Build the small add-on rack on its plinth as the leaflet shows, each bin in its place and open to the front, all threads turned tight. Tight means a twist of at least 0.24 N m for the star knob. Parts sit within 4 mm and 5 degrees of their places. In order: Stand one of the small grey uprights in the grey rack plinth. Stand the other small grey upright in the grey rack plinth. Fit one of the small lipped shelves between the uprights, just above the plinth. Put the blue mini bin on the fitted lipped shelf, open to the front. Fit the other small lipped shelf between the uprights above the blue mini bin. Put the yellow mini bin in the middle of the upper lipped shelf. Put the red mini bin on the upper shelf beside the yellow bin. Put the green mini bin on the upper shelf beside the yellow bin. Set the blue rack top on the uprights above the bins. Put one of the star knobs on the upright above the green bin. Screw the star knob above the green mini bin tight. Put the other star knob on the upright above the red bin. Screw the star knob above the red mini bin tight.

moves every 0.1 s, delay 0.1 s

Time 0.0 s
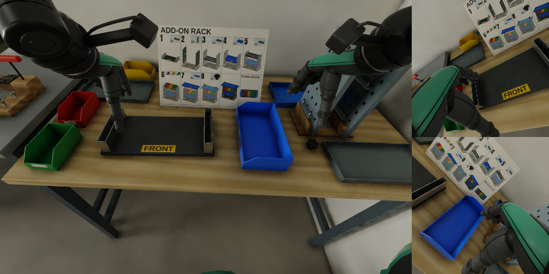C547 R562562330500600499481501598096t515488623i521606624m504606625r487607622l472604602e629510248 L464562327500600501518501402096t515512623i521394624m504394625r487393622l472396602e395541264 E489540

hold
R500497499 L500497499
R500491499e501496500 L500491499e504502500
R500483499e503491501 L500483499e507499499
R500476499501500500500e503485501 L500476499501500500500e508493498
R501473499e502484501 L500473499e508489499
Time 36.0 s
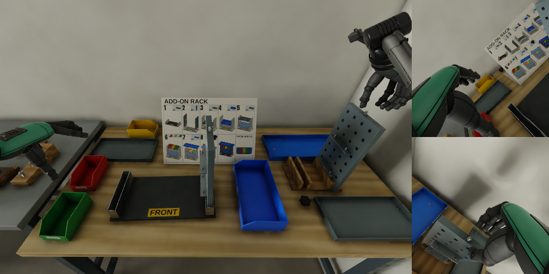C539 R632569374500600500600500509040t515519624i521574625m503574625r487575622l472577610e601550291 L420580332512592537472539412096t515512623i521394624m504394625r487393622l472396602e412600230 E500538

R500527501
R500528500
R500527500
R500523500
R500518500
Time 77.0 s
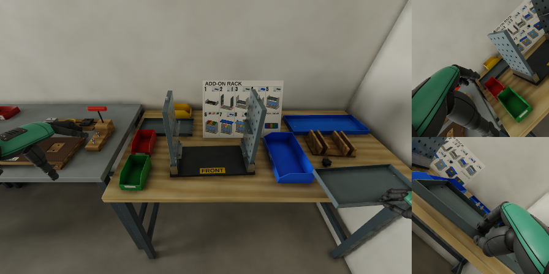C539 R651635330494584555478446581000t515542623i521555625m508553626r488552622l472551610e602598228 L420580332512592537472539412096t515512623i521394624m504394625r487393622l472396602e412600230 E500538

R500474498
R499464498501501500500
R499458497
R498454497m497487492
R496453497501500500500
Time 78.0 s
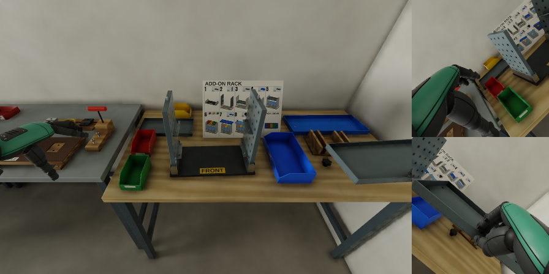C539 R648599328495584554479446582000t515542623i521555625m506553625r487552621l472551610e608592220 L420580332512592537472539412096t515512623i521394624m504394625r487393622l472396602e411600230 E500538

R480458499501499499500m501485490e509490494
R474463500m503484490e507492494
R468468501501498500500
R462476501501498500500
R458483502501497499500
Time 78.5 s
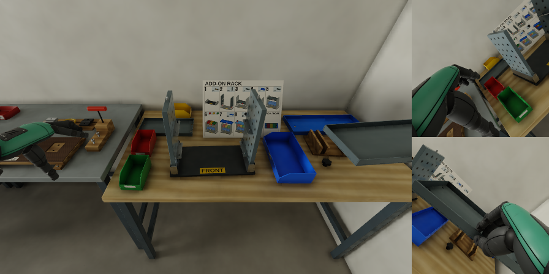C539 R636580328495584553477447582000t515542623i520555625m503552625r487552621l472551610e612588217 L420580332512592537472539412096t515512623i521394624m504394625r487393622l472396602e411600230 E500538

R455492502
R455499502501498500500
R455505502501498500500
R456508503501497500500
R457512502
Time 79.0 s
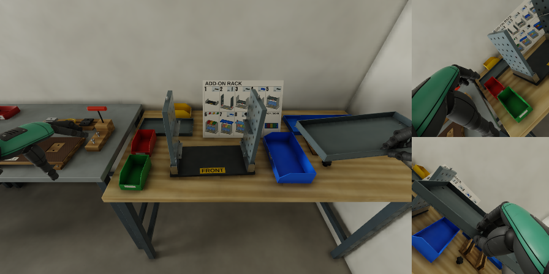C539 R614577329495585553473448581000t514542623i520555625m502552625r487552621l472551610e610590214 L420580332512592537472539412096t515512623i521394624m504394625r487393622l472396602e411600230 E500538

R458514502501498500500
R458515502m503484489l499500500
R458516502501498500500
R459518501
R460519501501499500500
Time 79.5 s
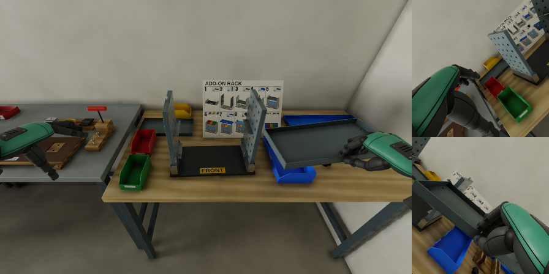C539 R592585331493585552471448580000t515542623i520555625m503552625r487552621l471551610e604593212 L420580332512592537472539412096t515512623i521394624m504394625r487393622l472396602e411600230 E500538

R460519501501499500500
R460519501
R460520501501499500500
R460521501
R460521501
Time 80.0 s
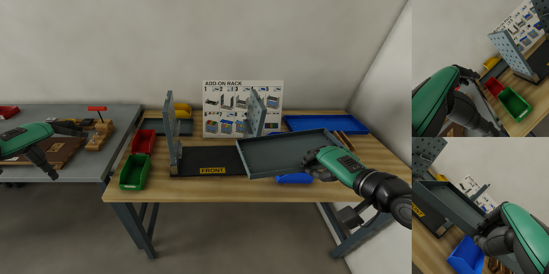C539 R572596331493585552470449580000t515542623i520555625m504552625r487552621l471551610e595599211 L420580331512592537472539412096t515512623i521394624m504394625r487393622l472396602e412600230 E500538

R460521500501500500500
R460521500
R460521500
R461521500500500500500e475507499
R461522500e485504501
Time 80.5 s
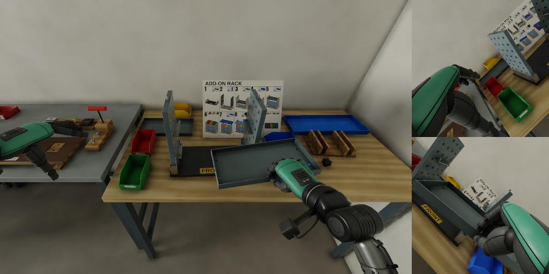C539 R551607332494585552470449580000t515542623i520555625m504552625r487552621l471551610e580605210 L420580331512592537472539412096t515512623i521394624m504394625r487393622l472396602e412600230 E500538

R461521500501500500500e491502502
R462521499e491501503
R462521499501501500500e489503504
R461521499e488504506
R461521499501501500500e487504507
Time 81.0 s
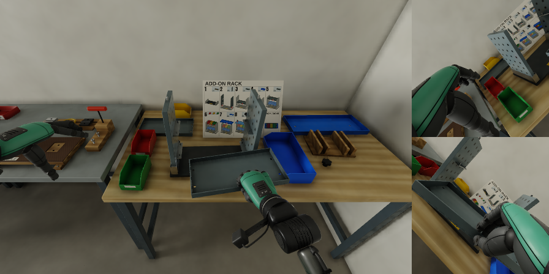C539 R531619332495586551470450581000t515542623i520555625m504552625r487552621l471551610e573607212 L420580332512592537472539412096t515512623i521394624m504394625r487393622l472396602e412600230 E500538

R464519499e487503507
R471515499501501500500e490502507
R480509499t500531484m502484490l501500500e494501506
R490503499e498500504
hold
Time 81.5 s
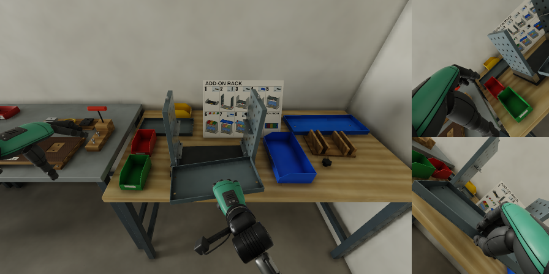C539 R515629332496586551471450582000t515542623i520555625m503552625r487552621l471551610e568609216 L420580331512592537472539412096t515512623i521394624m504394625r487393622l472396602e412600230 E500538

hold
hold
hold
R500498500502503502500
R501498500503505503500e492499494
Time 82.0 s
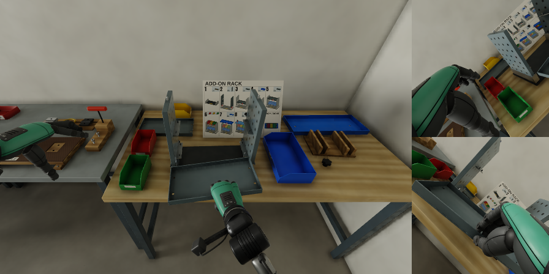C539 R514629332496586551471450582000t515542623i520555625m503552625r487551621l472551610e568609216 L420580332512592537472539412096t515512623i521394624m504394625r487393622l472396602e412600230 E500538

R500498499503506504500
R500497499503506504500e493499494
R500497499503506505500
R501497499503505504500e494499495
hold
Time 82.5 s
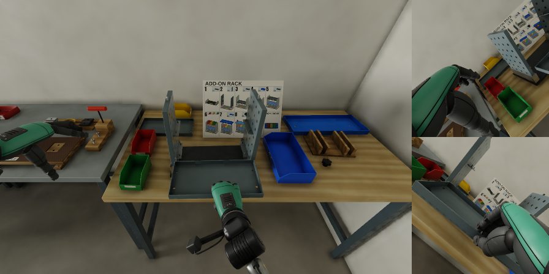C539 R514629332495584554483446583000t515542623i520555625m503552625r487551621l472551610e564608213 L420580332512592537472539412096t515512623i521394624m504394625r487393622l472396602e412600230 E500538

hold
R500498500501501500500
hold
hold
hold
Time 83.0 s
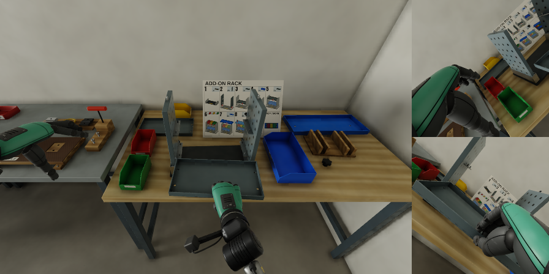C539 R515628332495584554487446583000t515542623i520555625m503552625r487551621l472551610e562608212 L420580331512592537472539412096t515512623i521394624m504394625r487393622l472396602e412600230 E500538

hold
hold
R500497500
hold
Rt500532483m502484489r502492496
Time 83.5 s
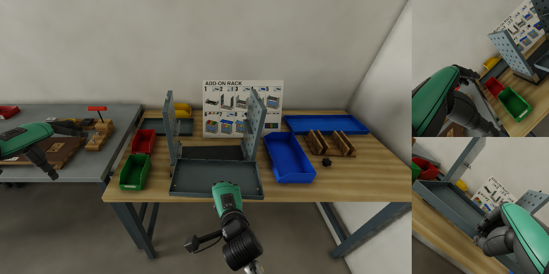C539 R515628332495584554487446583000t515542623i520555625m503552625r487551621l472551610e562608212 L420580331512592537472539412096t515512623i521394624m504394625r487393622l472396602e412600230 E500538

hold
hold
R500499503501499501500m501485490e506501507
R500499508501498501500e511502514
R500499511e511503517
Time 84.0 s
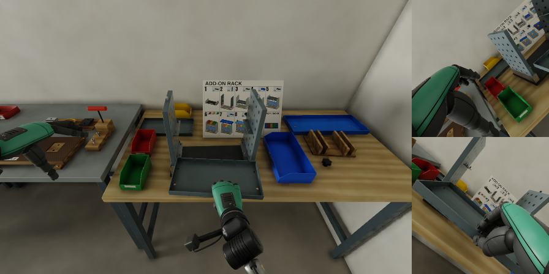C539 R514628333494584554486446583000t515542623i521555625m504552625r487551621l472551610e563609213 L420580332512592537472539412096t515512623i521394624m504394625r487393622l472396602e412600230 E500538

R499499512m502484489e508502517
R499499512e506502517
R498498511e505501515
R497498508502499500500e505501513
R497498505m501485490e507500511
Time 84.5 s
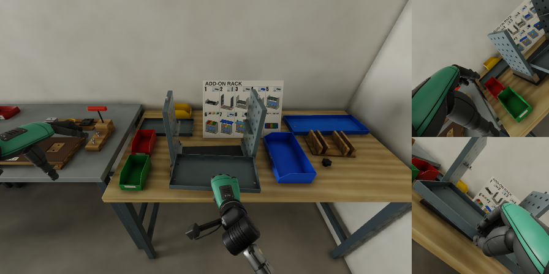C539 R513629339494584554486446583000t515542623i521555625m505552625r487551621l472551610e568610222 L420580332512592537472539412096t515512623i521394624m504394625r487393622l472396602e412600230 E500538

R500498505501497500500e510500511
R504498507501496500500
R506498508501496500500m502484489
R506498507501496500500
R504498505
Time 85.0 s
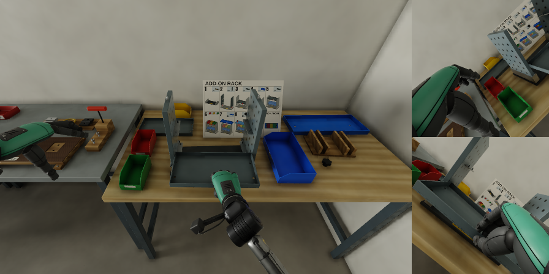C539 R514629343491584553481446582000t515542623i521555625m504552625r487551621l472551610e573610228 L420580331512592537472539412096t515512623i521394624m504394625r487393622l472396602e412600230 E500538

Rm501485490
hold
hold
hold
hold
